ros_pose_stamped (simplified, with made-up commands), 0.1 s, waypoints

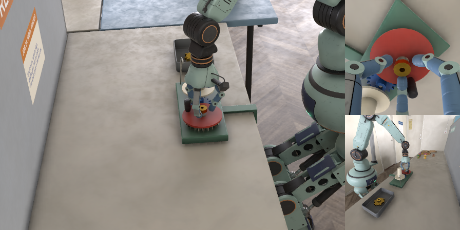R 392 189 69, 1 0 -100, 99 12 1, 37, tips 0 -26 146, 23 13 147, -23 13 147. Base. Camera 505 1533 1004, -2 -82 -58, -100 5 -5
pose: {position: {x: 0.3924, y: 0.1888, z: 0.0692}, orientation: {x: 0.663, y: 0.748, z: 0.003, w: 0.004}}
gripper: {position: 0.0369}
thumb: {thumb_x: 0.0000, thumb_y: -0.0262, thumb_z: 0.1465}
index: {index_x: 0.0228, index_y: 0.0135, index_z: 0.1466}
middle: {middle_x: -0.0233, middle_y: 0.0129, middle_z: 0.1468}
base: {forward: 0.0000, left: 0.0000, turn_left: 0.000}

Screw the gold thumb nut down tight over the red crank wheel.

pose: {position: {x: 0.3918, y: 0.1887, z: 0.0696}, orientation: {x: 0.464, y: 0.886, z: 0.003, w: 0.004}}
gripper: {position: 0.0372}
thumb: {thumb_x: 0.0000, thumb_y: -0.0265, thumb_z: 0.1461}
index: {index_x: 0.0222, index_y: 0.0128, index_z: 0.1457}
middle: {middle_x: -0.0227, middle_y: 0.0126, middle_z: 0.1459}
base: {forward: 0.0000, left: -0.0002, turn_left: 0.000}
